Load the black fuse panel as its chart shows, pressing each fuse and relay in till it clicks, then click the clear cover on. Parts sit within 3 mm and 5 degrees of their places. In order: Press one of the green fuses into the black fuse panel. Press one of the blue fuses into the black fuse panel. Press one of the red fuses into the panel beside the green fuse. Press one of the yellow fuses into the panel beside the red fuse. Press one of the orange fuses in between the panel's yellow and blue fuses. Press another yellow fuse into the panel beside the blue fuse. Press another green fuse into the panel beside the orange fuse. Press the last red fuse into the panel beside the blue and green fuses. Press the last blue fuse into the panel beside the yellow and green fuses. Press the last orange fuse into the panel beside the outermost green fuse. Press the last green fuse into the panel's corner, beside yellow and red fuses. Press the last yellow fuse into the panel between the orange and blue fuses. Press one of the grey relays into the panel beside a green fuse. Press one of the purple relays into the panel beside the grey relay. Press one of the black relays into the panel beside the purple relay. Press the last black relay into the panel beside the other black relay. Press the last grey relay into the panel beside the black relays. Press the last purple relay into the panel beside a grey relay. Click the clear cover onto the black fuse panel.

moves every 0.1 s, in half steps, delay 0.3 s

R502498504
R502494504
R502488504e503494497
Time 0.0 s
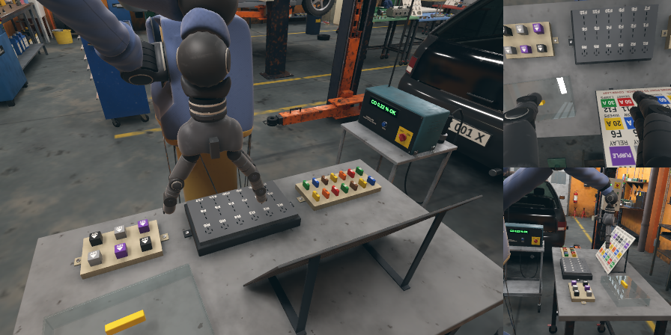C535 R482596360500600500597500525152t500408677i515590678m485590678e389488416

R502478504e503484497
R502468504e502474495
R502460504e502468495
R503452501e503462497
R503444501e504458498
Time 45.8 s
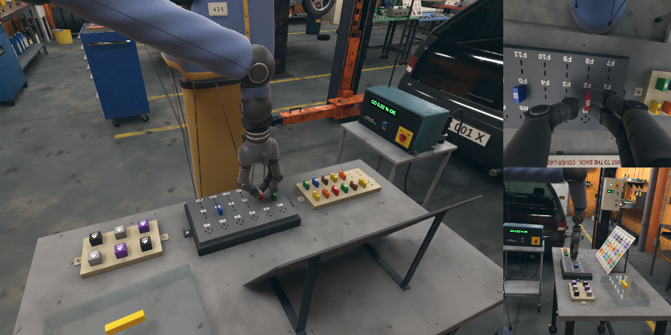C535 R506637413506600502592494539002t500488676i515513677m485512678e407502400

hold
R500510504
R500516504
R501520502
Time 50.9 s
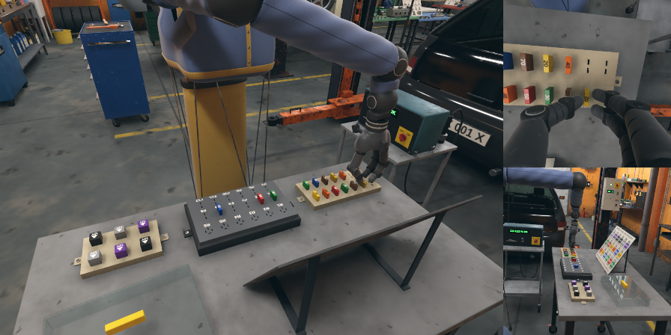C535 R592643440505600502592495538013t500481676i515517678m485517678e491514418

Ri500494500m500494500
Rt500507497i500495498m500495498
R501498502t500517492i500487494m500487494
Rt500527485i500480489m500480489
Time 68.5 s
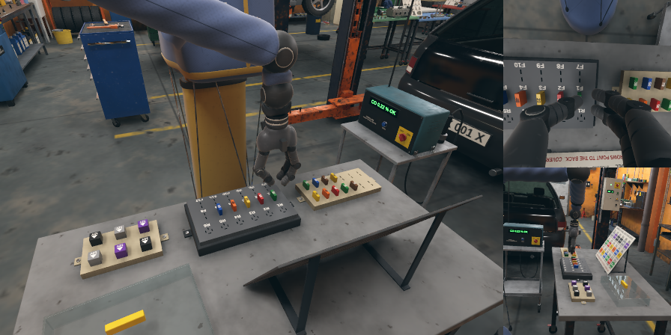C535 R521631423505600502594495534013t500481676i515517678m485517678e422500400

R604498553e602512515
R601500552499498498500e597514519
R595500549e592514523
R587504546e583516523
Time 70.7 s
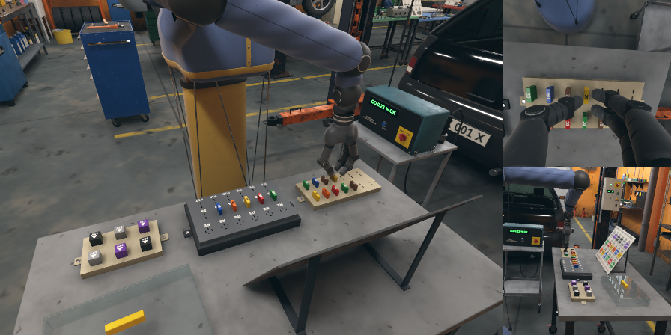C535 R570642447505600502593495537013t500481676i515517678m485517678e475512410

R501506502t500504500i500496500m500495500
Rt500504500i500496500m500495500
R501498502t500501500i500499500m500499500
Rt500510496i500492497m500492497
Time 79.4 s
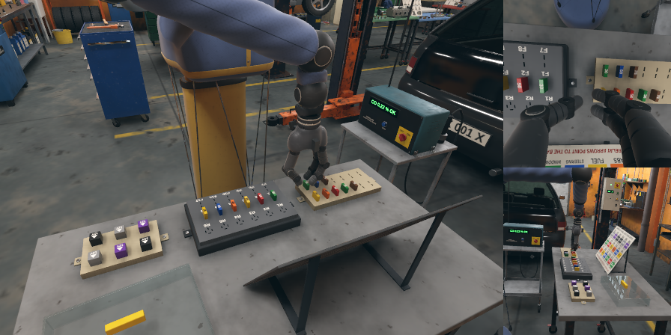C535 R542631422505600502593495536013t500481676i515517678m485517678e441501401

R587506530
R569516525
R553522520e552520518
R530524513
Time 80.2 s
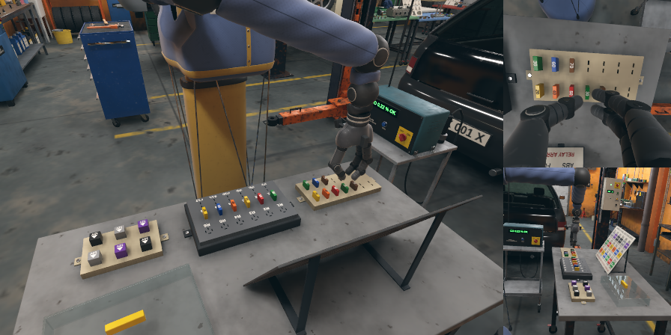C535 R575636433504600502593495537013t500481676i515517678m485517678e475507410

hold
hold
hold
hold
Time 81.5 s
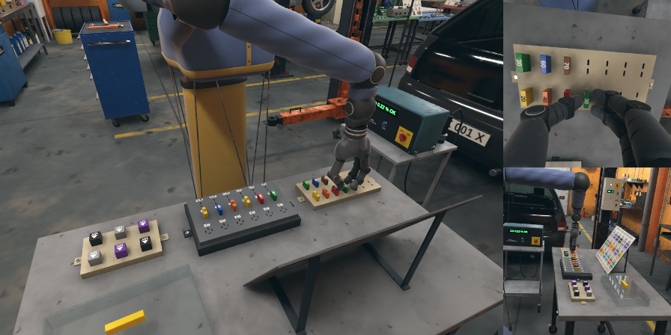C535 R576645434505600502593495537013t500481676i515517678m485517678e476513410

R502500504t500505498i500497499m500497499
Rt500515493i500489495m500489495
Rt500525487i500482491m500482491
Rt500527485i500479490m500480490
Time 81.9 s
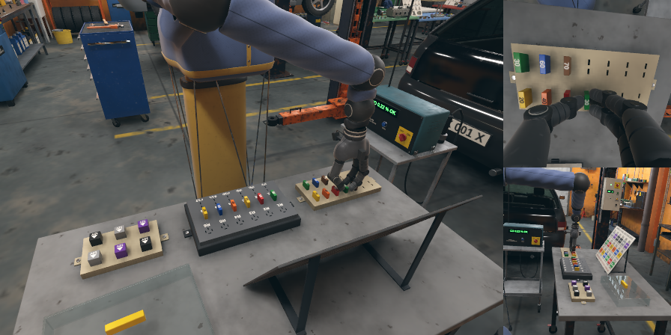C535 R575646434505600502593495537006t500484677i515512678m485514678e476514410

Rm500480491
R499492503
R499484503t500526486i500479490
R501468502e499478498
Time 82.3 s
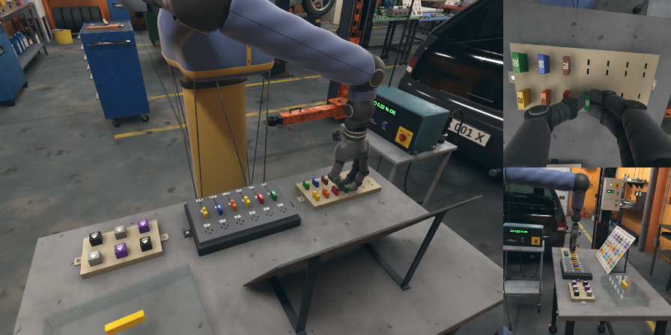C535 R576646434505600502593495537002t500487675i515511677m485512677e476515410

R501448502
R484432499
R455428494
R426436488e428456478
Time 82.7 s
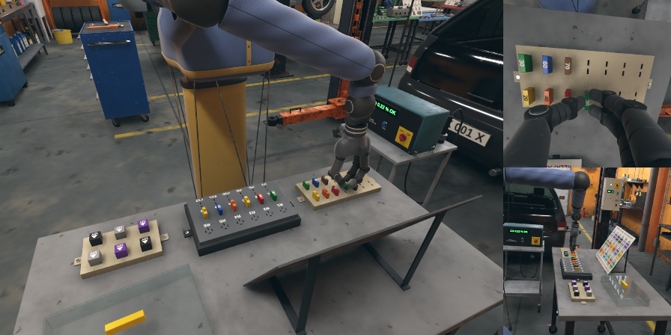C535 R576642433505600502593495537002t500487675i515511677m485512677e476512410

R405462485e411466475
R396484484
R390494482
R391500484
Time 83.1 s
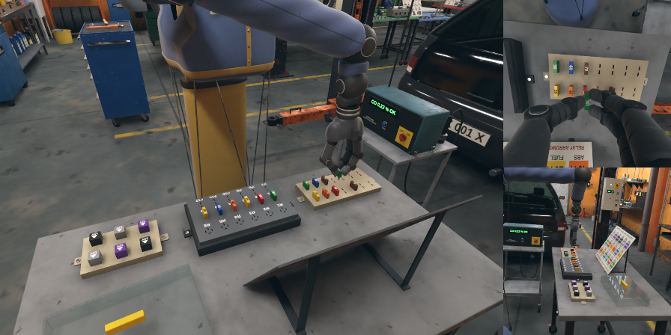C535 R564628432505600501593494537002t500487675i515511677m485512677e465502407

R394500485e393494483
R394498485e396492489
R391498484e388494492
R393498483500500500500e386498497
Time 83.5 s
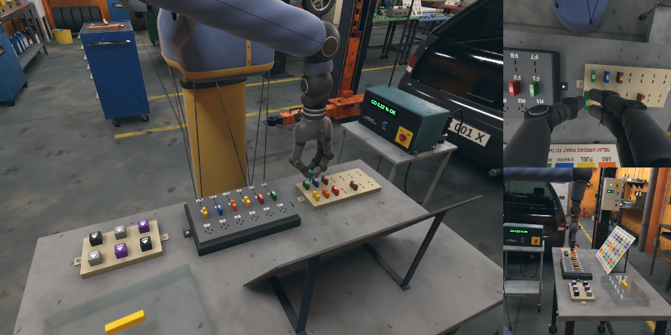C535 R541628427506600502593494538002t500487675i515511677m485512677e443500401

R393498483e389496503
R391496484e384496507
R391498484e387498513
R396498484e391502517
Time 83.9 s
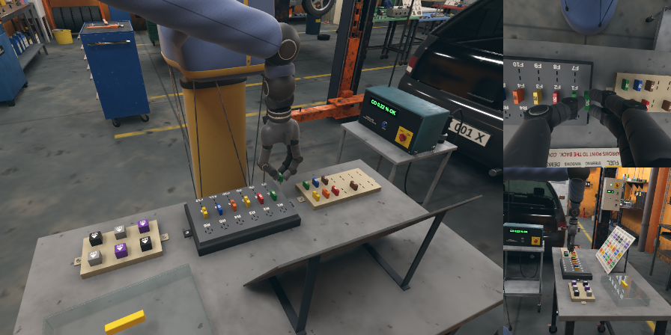C535 R518628423506600502592494537002t500487675i515511677m485512677e420498400

R403500485e399502520
R417506488e414504520
R434512491
R461518496
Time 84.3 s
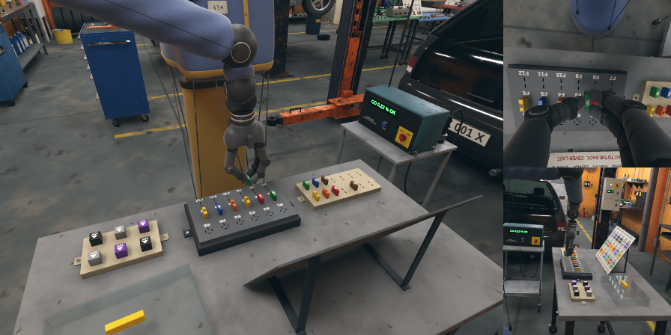C535 R495628419506600502592493537002t500487675i515511677m485512677e396497402

R484524499
R498520501
R503512503
R502504504
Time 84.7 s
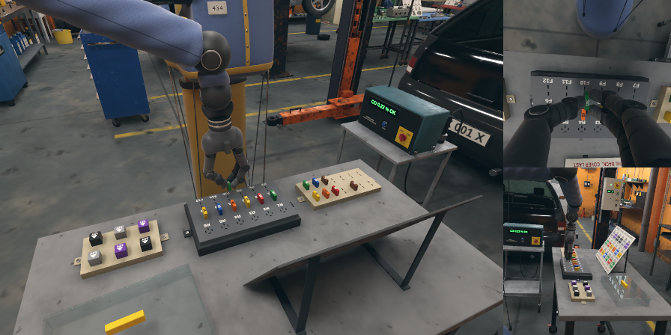C535 R482631417506600502592494538002t500487675i515511677m485512677e382499405

hold
hold
R502498504
hold
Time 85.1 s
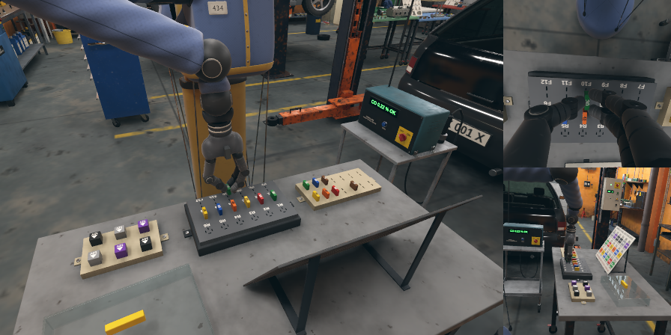C535 R482634416506600502593494537002t500487675i515511677m485512677e382501405

hold
hold
R501498502
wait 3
R501504502500506500500t500525487i500478489
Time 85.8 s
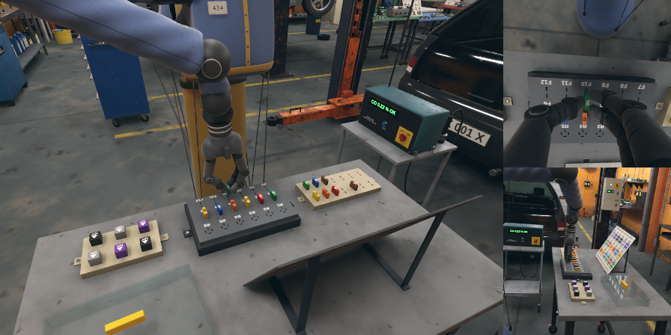C535 R482634417506600502593494537002t500487675i515511677m485512677e382501405

R501510502502510499500
R501510502
R501508502
R499510503
R499510503
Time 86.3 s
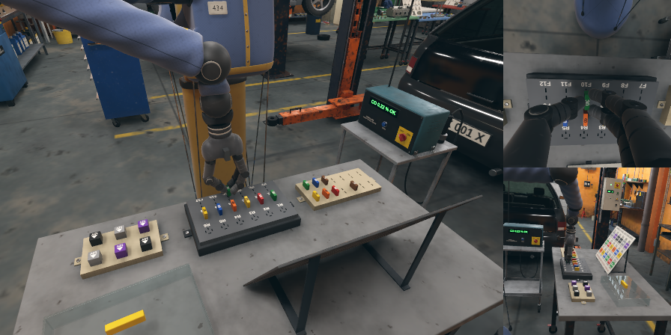C535 R482636416506600502594494534002t500487675i515511677m485512677e382503405

R501506502
R501504502
hold
hold
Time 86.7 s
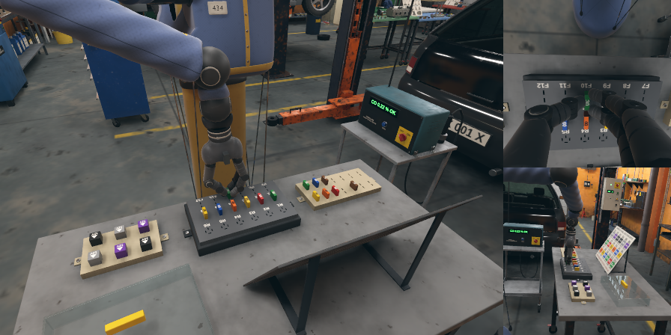C535 R482638416506600503594493533002t500487675i515511677m485512677e382504405

R499506503e500504500
R499514503e502508499
R501518502e504510498
R501522502
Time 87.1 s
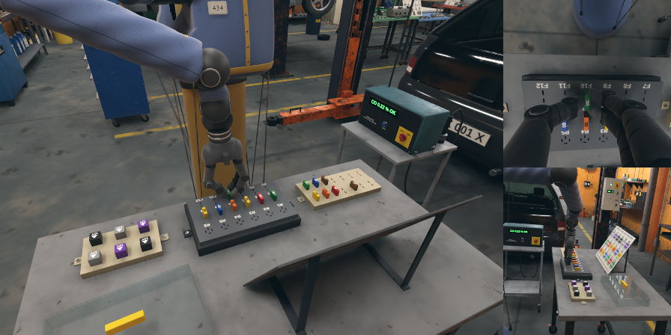C535 R482638416506600503594493533002t500487675i515511677m485512677e382505405

hold
Rt500526486i500480491m500480491
hold
hold
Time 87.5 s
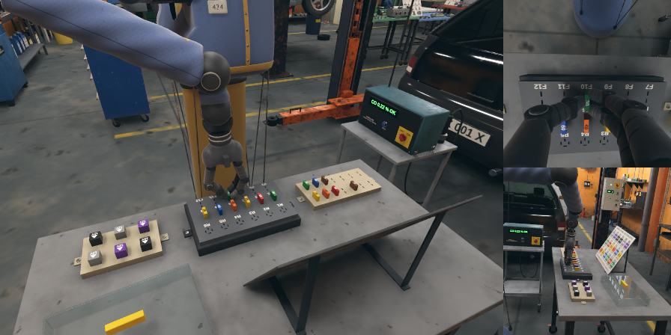C535 R483640416506600503594493533002t500487675i515511677m485512677e383505404

R499506503t500514494i500489496m500489496
R499500503t500499500i500499500m500499500
R501498502t500498500i500501500m500501500
R502498504t500498500i500502500m500502500
R502494504t500498500i500503500m500503500
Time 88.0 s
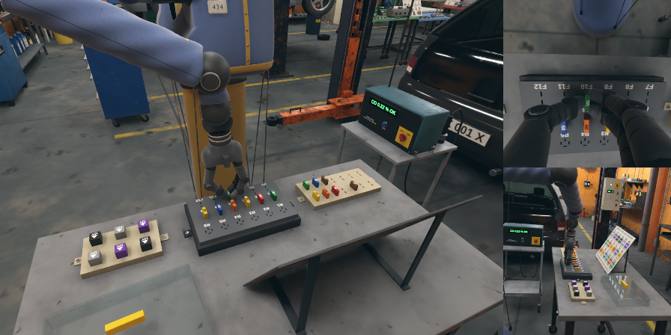C535 R482640416506600503594493533002t500487675i515512677m485513677e382505404

R500490504t500498500
R502480504
R504472505t500500501m500499500
R518462505t500500501i500501500m500500501
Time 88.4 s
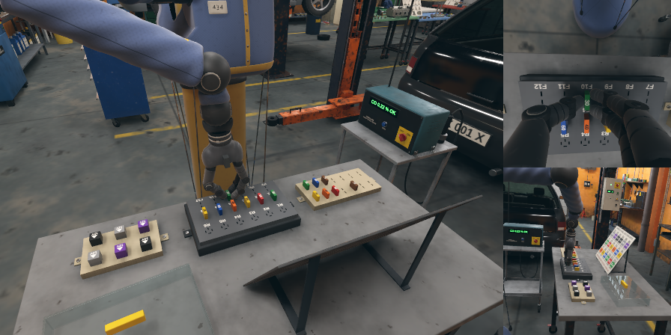C535 R482640416506600503594493533008t500484675i515514677m485515677e382505404

R535460508t500499500
R565470512t500499500i500501500m500501500e564484486
R591486515e592490480
R605494518498498501500
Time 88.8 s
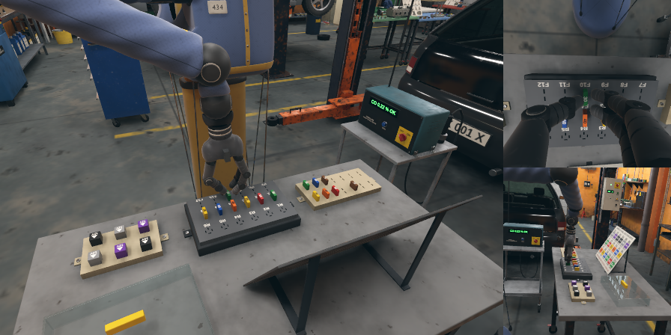C535 R484635417507600503594493533011t500483676i515516678m485516678e382502405

R606496519
R604498520500498500500
R601498519e600506493
R601498519500498500500e602506497
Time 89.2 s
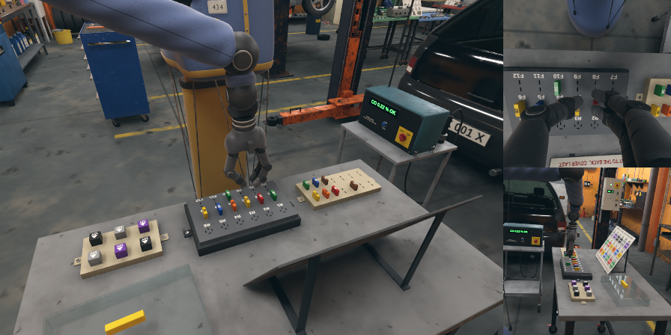C535 R501631419506600502594494534012t500482676i515517678m485517678e400499401

R601496519e602506501
R604498520e597508504
R605498518497498499500
R603498518
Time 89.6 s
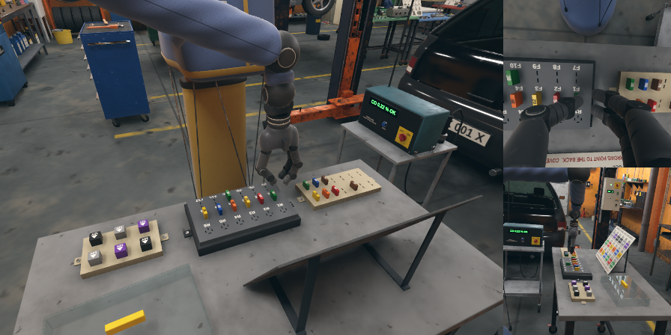C535 R523631423505600503594494535012t500482676i515517678m485517678e423501399

R603496518
R596502517e590512518
R586508515500498500500e581510518
R568516515
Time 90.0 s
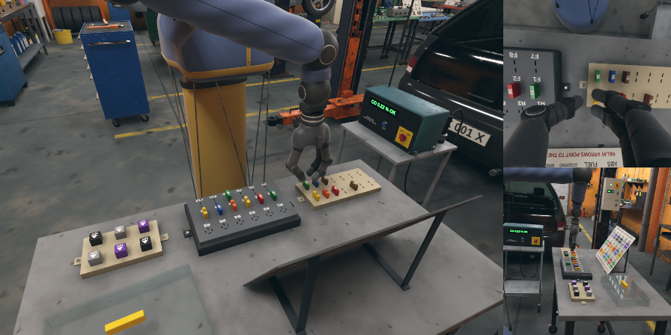C535 R545631427505600502593495536012t500482676i515517678m485517678e445502401

R552522511
R529524506
R512520503
R503516503
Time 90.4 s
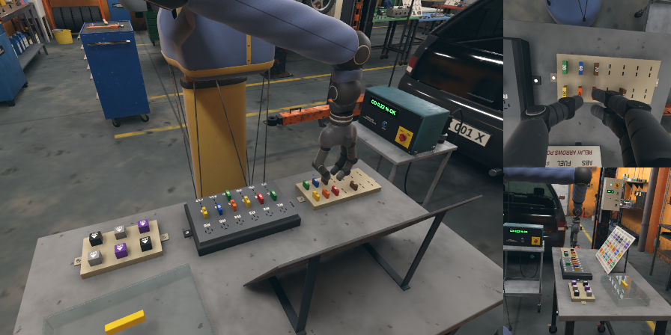C535 R563633430504600503593495537012t500482676i515517678m485517678e463504406

R502508504
R502502504
hold
hold
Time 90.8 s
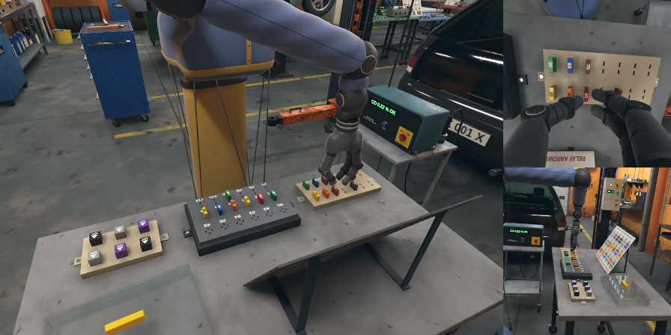C535 R567638430504600503593495537012t500482676i515517678m485517678e467508407

R501498502
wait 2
R501506502
R501516502
R501524502
R501526502
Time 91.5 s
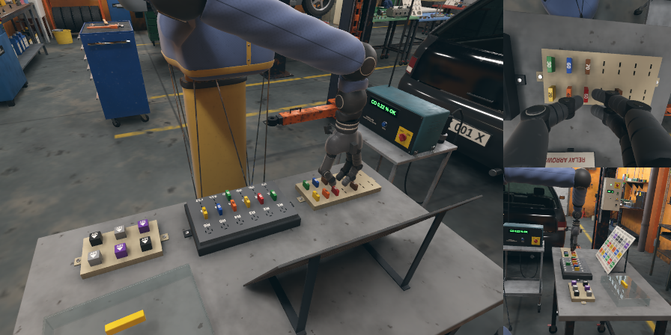C535 R567639430505600502593495537012t500482676i515517678m485517678e467509407

R499524503
R499516503t500503500i500497500m500497500e504510500
R502508504t500504500i500496500m500496500
R502502504t500504500m500496500
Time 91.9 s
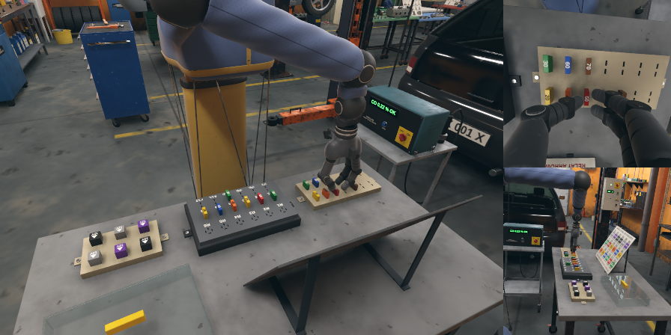C535 R567643430505600502593495537012t500482676i515517678m485517678e468512407

Rt500504500i500496500m500496500
Rt500504499i500497499m500497499
Rt500514493i500489495m500489495
Rt500524487i500481491m500481491
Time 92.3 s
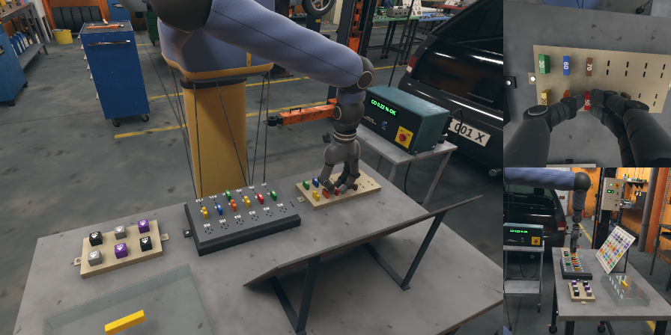C535 R567646430505600502593495537007t500485676i515514678m485514678e468513407

Rt500527485i500479490m500479490
R501490502m500479490
R501478502
R501456502
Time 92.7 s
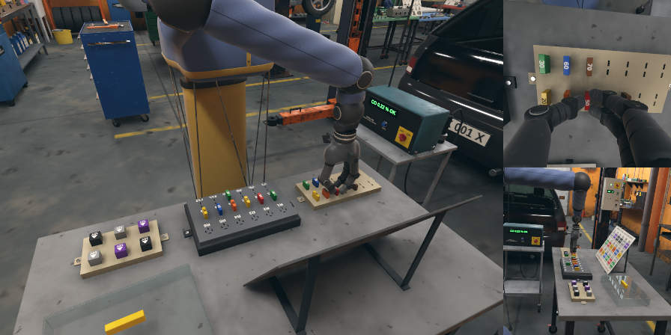C535 R567646430505600502593495537003t500487676i515512677m485513677e468514407

R495440503
R468428497e459452488
R439430491e435446484
R412450486500500500500
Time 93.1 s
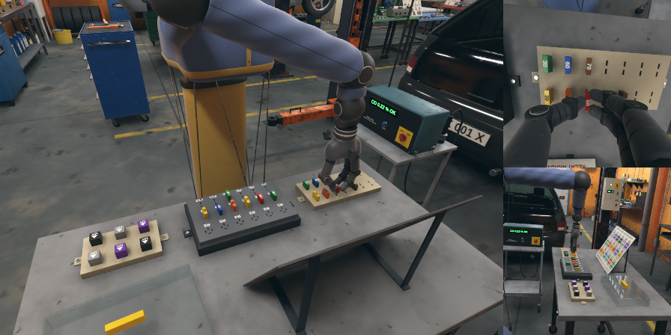C535 R567642430505600502593495537002t500487675i515512677m485513677e467511407

R397476486
R390490482
R390498482e391494484
R390500482e394492490
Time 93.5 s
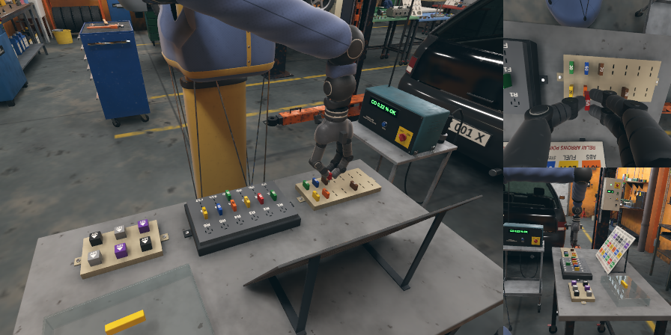C535 R555629428505600502593494537002t500487675i515512677m485513677e454501404

R391498484e394492494
R391498484e386498497
R389498483e384498503
R389498483e387498508
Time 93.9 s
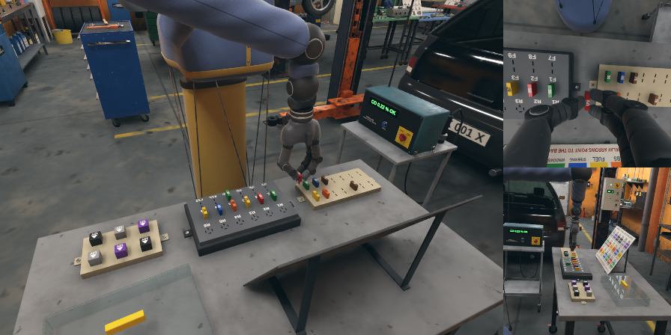C535 R532628423506600502593494537002t500487675i515512677m485513677e431499400

R392498481500500500500e385498513
R392498481e383498519
R391498484e386500524
R396498484e392504528
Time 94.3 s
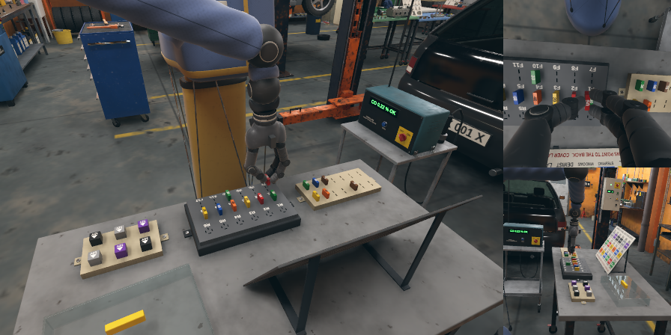C535 R508628419506600502593494537002t500487675i515512677m485513677e407498400

R407500485e405504528
R424508489
R446516494
R472522497
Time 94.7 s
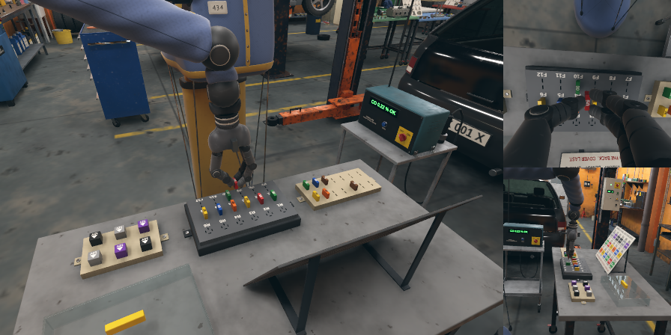C535 R485628415507600502593493537002t500487675i515512677m485513677e383497405

R493522499
R501516502
R502508504
hold
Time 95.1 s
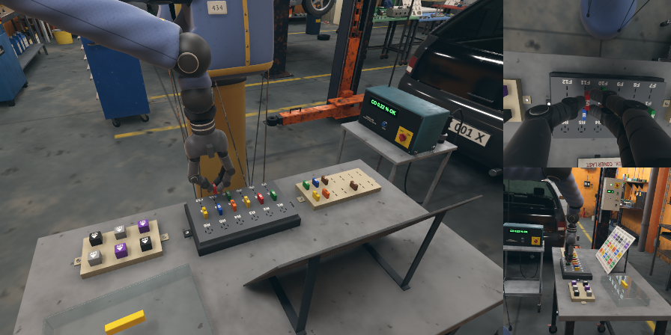C535 R473631413506600502593493537002t500487675i515512677m485513677e371500409

hold
R501498502
hold
hold
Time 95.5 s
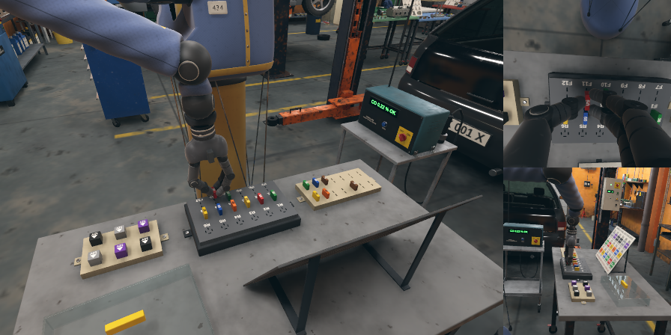C535 R472634412506600502593494537002t500487675i515512677m485513677e371501408

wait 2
R502504504500504500500
R503510505500506500500
R502510504500504500500
R501508502500502500500
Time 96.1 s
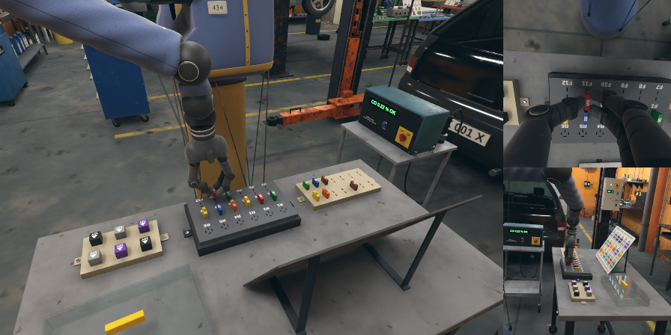C535 R472634412506600502593494537002t500487675i515512677m485513677e371501408

R501508502
R502508504e502504499
R501506502
hold
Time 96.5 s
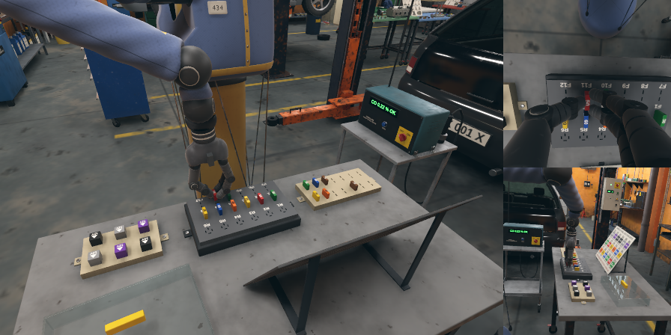C535 R473637413506600502594494534002t500487675i515512677m485513677e372503408

hold
hold
R499508503
R502514504
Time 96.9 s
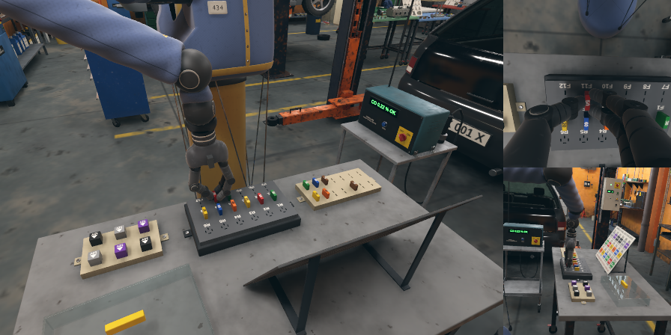C535 R473638413506600502594494534002t500488675i515512677m485513677e372503408

R502518504
R499520503
R499518503
hold
hold
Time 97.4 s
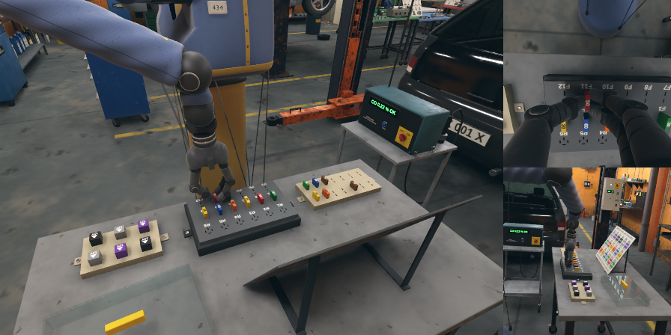C535 R473640413506600502594494534002t500488675i515512677m485513677e372504408

R502504504t500513494i500489496m500489496
R502500504t500499500i500499500m500499500
R502498504t500499500i500501500m500501500
Rt500498500i500503500m500503500
R500496504t500498500i500503500m500503500
